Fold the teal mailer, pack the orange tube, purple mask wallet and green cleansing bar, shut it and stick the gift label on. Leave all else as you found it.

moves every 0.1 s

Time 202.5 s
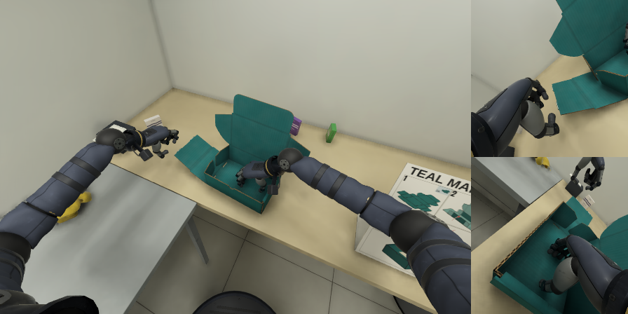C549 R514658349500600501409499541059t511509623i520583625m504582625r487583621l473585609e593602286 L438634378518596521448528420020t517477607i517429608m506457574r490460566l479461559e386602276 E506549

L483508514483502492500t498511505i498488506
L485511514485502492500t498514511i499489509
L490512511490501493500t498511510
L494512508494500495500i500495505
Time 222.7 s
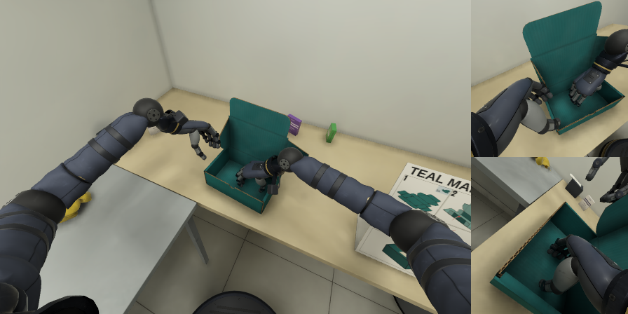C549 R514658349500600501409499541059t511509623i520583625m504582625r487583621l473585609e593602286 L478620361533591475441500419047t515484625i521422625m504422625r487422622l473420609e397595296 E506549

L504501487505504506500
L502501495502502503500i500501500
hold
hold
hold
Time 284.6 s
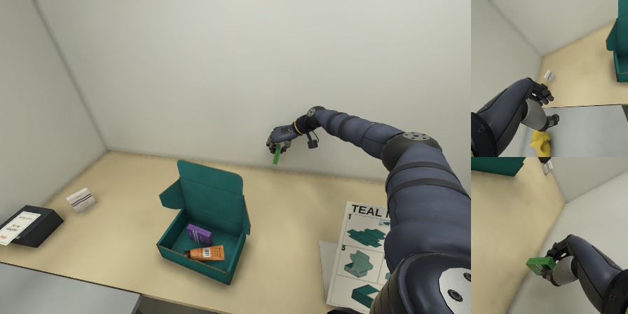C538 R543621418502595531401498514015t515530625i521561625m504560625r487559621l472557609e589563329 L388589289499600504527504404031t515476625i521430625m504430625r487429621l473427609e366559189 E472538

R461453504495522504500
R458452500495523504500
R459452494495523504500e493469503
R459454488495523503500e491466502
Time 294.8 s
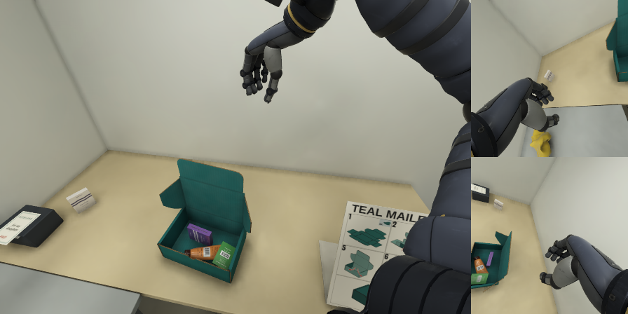C538 R512538354497600504436495576034t515522625i521571625m504571625r487571621l472573609e599529316 L388589288499600504527504404031t515476625i521430625m504430625r487429621l473427609e366559189 E472538

R500495500e500495499 L500495500e500495499
R500488500e500487499 L500488500e500487499
R500481499e500481500 L500480500e500482500
R500475499e499477501 L500475500e500479501
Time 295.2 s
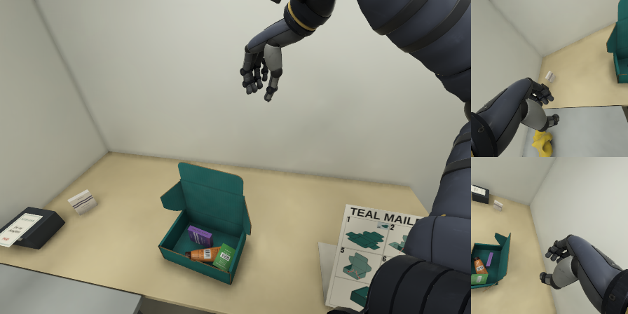C538 R512538354497600504436495576034t515522625i521571625m504571625r487571621l472573609e599527316 L388588288499600504527504404031t515476625i521430625m504430625r487429621l473427609e366557189 E472538

R500473500e499476500 L500474500e500477500
R500477500e499478500 L500477500e500478499
R500481500e500481500 L500480500e500480499
R500482500e501482500 L500482500e500481499
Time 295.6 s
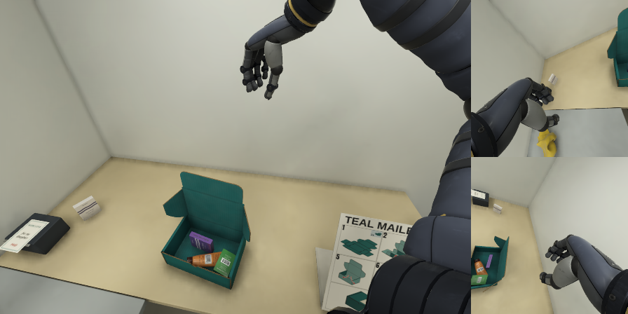C538 R512536353497600504436495576034t515522625i521571625m504571625r487571621l472573609e598528316 L388587289499600504527504404031t515476625i521430625m504430625r487429621l473427609e366558190 E472538

R500481500e500481500 L500481500e500481499
R500484500e501482500 L500484499e500482498
R500490500e502487500 L500490499e501486498
L500497500
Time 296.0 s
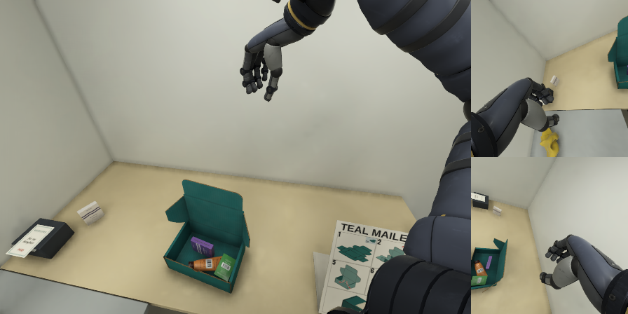C538 R512538354497600504436495576034t515522625i521571625m504571625r487571621l472573609e599528316 L388588288499600504527504404031t515476625i521430625m504430625r487429621l473427609e366559189 E472538

hold
hold
hold
hold
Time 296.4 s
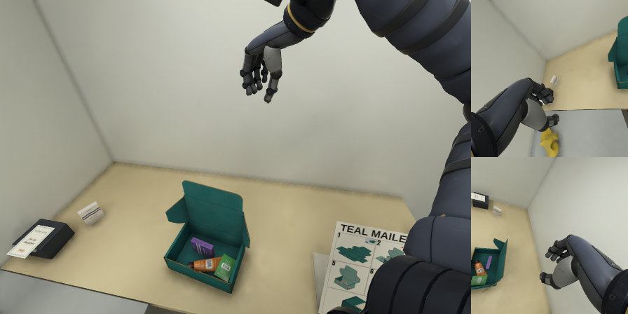C538 R512538354497600504436495576034t515522625i521571625m504571625r487571621l472573609e599529316 L388589288499600504527504404031t515476625i521430625m504430625r487429621l473427609e366559189 E472538

B505500505
R500500499 B518500516
B532501528
L495503505 B538501533
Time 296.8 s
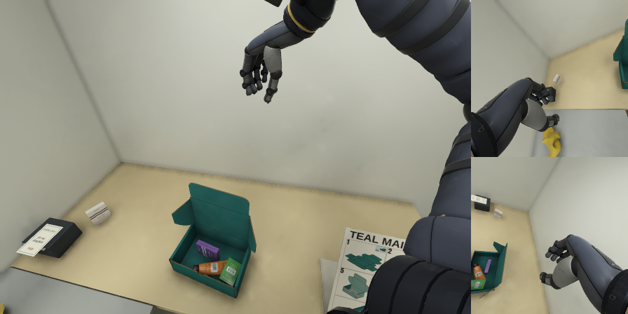C538 R512538354496600505436494576034t515522625i521571625m504571625r487571621l472573609e595529321 L387588289498600505527505404031t515476625i521430625m504430625r487429621l473427609e364559191 E472538

R493503508 B532501527
B517500514
L505497494 B503500497
B495500480
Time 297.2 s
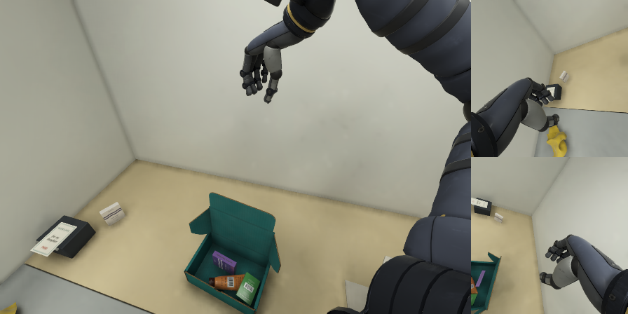C539 R513539352498600503436497576034t515522625i521571625m504571625r487571621l472573609e603528311 L389590287500600503527503404031t515476625i521430625m504430625r487429621l473427609e370559184 E472538

B492500464
R509497492 L506496494 B491500451
R501501503 L500500504 B490501440
B489501433
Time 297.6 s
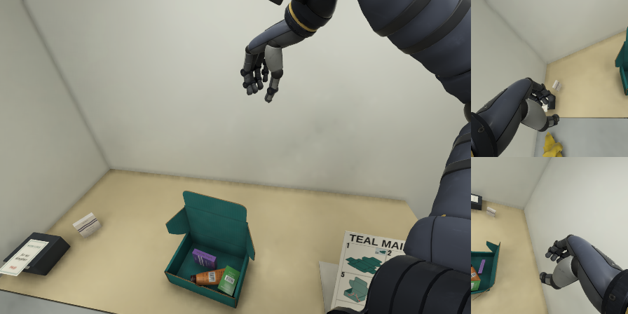C538 R512537353496600505436494576034t515522625i521571625m504571625r487571621l472573609e600529316 L387587289498600505527505404031t515476625i521430625m504430625r487429621l473427609e364559195 E472538

B488501430
L501500500 B488501430
L505496495501500501500 B488501432
B489501439
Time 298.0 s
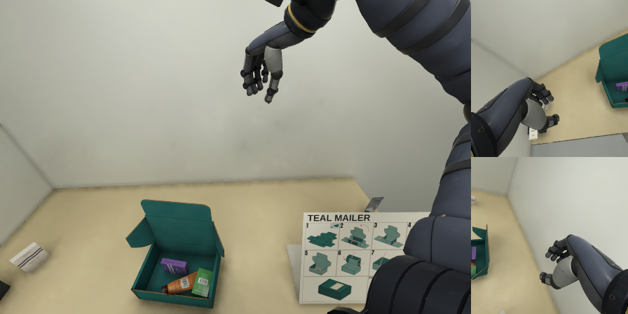C538 R513538353497600504436495576034t515522625i521571625m504571625r487571621l472573609e602529312 L388589289499600504527504404031t515476625i521430625m504430625r487429621l473427609e366559192 E472538

B490500450
B493500463
L495502501 B496500478
R497500501 L497501499 B499500491
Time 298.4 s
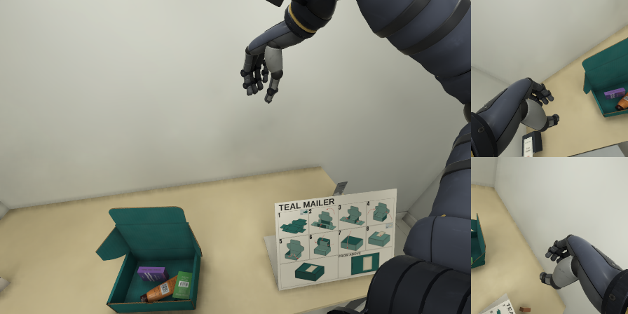C538 R513538353497600504436495576034t515522625i521571625m504571625r487571621l472573609e599529316 L388588289499600504527505404031t515476625i521430625m504430625r487429621l473427609e366559190 E472538

R499499500
hold
L500500499
hold
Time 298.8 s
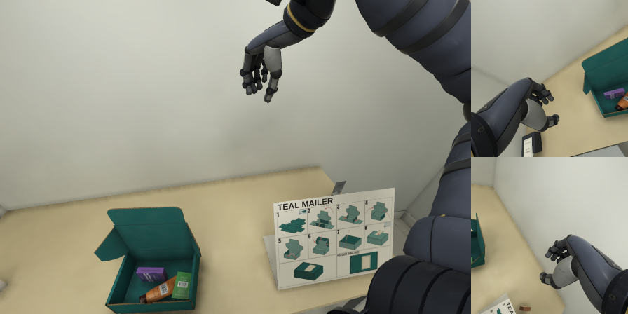C538 R512538354497600504436495576034t515522625i521571625m504571625r487571621l472573609e599529316 L388588289499600505527505404031t515476625i521430625m504430625r487429621l473427609e366559189 E472538

hold
hold
E505503
E524514
E555531
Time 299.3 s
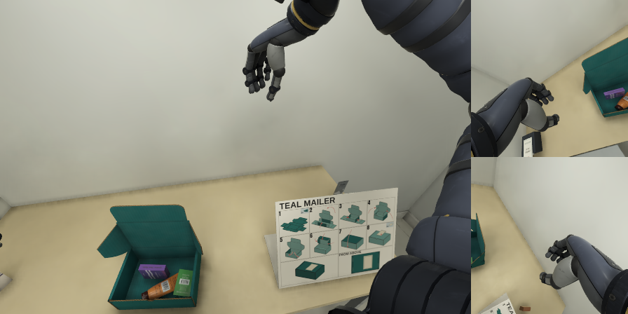C539 R516538353497600504438495578034t515522625i521571625m504571625r487571621l472573609e601528313 L389588291499600505524505403031t515476625i521430625m504430625r487429621l473427609e365559193 E473539

E586549
E606560
E606561
E587550
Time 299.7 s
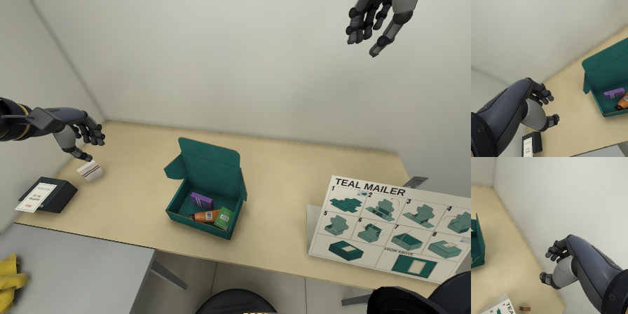C552 R563533339499600505473495596034t515522625i521571625m504571625r487571621l472573609e626524270 L422583331501600505485505401031t515476625i521430625m504430625r487429621l473427609e362554250 E496552

E554531
hold
hold
hold
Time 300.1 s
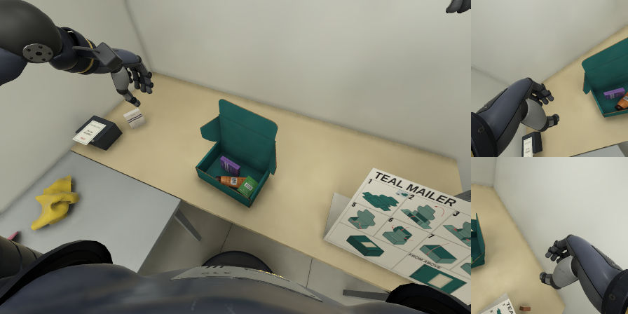C558 R582531327500600505491495599034t515522625i521571625m504571625r487571621l472573609e631522247 L442581345501600505467505406031t515476625i521430625m504430625r487429621l473427609e368552276 E507558

hold
hold
hold
L510501503498502501500t500499500i500501500m500501500r500501500l500501500
L523503506497504501500
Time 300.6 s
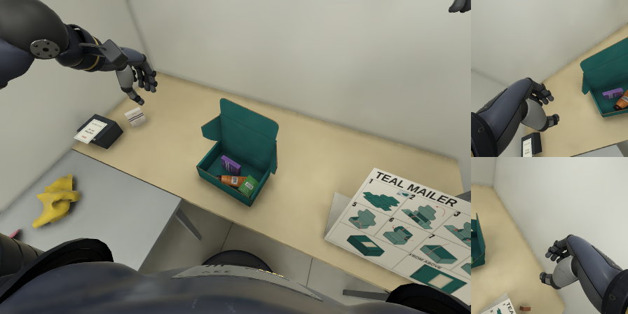C558 R582531327500600505491495599034t515522625i521571625m504571625r487571621l472573609e631522247 L446582346501600503465503406030t515476625i521431625m504430625r487430621l473428609e369552279 E507558

L538506511496506502500
L549508515495507503500
L555509516494508503500
L557510515495507502500e543504548
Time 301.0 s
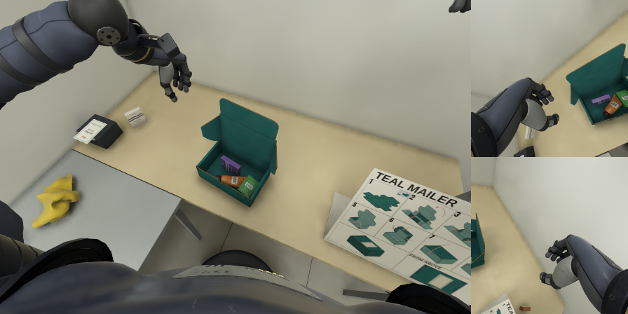C558 R582531327500600505491495599034t515522625i521571625m504571625r487571621l472573609e631521246 L463585351497600496456495410029t516475625i521431625m504431625r488430621l473428609e382555299 E507558

L557510514496506501500e547503543
L556511513497505502500e548502538
L555512512497505502500
L553511511498505501500
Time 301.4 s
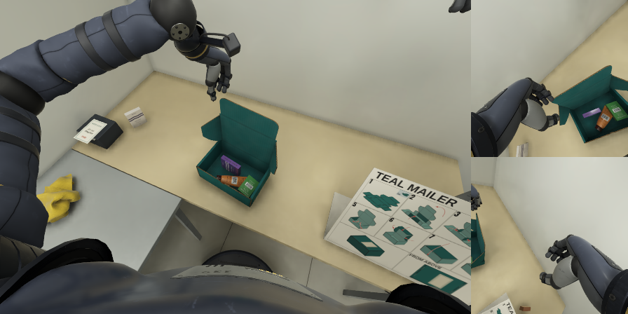C558 R582531327500600505491495599034t515522625i521571625m504571625r487571621l472573609e631522247 L491590357493599490448488415029t516475625i521431625m504431625r488430621l473428609e403556316 E507558

L542509508498504501500
L528507505
L513504502500501500500
hold
